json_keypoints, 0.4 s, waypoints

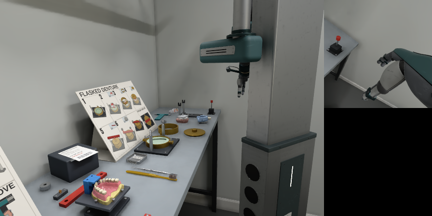R 331 -244 153, 6 6 -100, 62 -78 -1, 90, tips 15 -6 124, 21 99 126, 4 99 125. Base. Camera -580 714 364, 88 -42 -22, -44 -90 -4
{"arm": {"points": [323.6, -251.3, 272.7, 296.7, -201.3, 153.4, 365.3, -287.6, 152.8], "thumb": [15.3, -6.0, 124.2], "index": [21.1, 99.3, 125.8], "middle": [4.1, 99.4, 125.3]}, "base": [0.0, 0.0, 0.000]}

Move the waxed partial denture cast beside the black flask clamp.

{"arm": {"points": [465.0, -205.9, 263.0, 422.4, -166.5, 144.3, 514.1, -228.1, 142.4], "thumb": [15.2, -6.2, 124.1], "index": [21.1, 99.9, 125.6], "middle": [4.1, 99.2, 125.3]}}
